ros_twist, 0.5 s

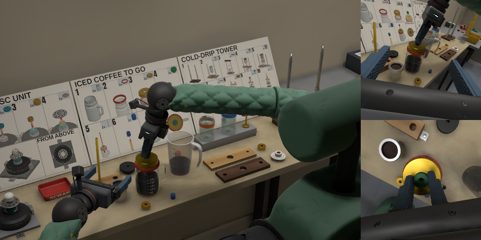R 849 17 958, 19 17 -97, 65 -76 0, 25. L 711 203 1012, 60 -80 -7, -80 -60 0, 100. Base. Camera -573 736 1979, 75 -44 -50, -51 -86 1

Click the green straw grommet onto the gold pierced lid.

right_twist: {linear: {x: 0.000, y: 0.000, z: -0.030}, angular: {x: 0.00, y: 0.00, z: 0.00}}
right_gripper: {position: 0.000}
left_twist: {linear: {x: -0.001, y: 0.000, z: 0.001}, angular: {x: 0.00, y: 0.00, z: 0.00}}
left_gripper: {position: 0.100}
cmd_vel: {linear: {x: 0.000, y: 0.000}, angular: {z: 0.000}}
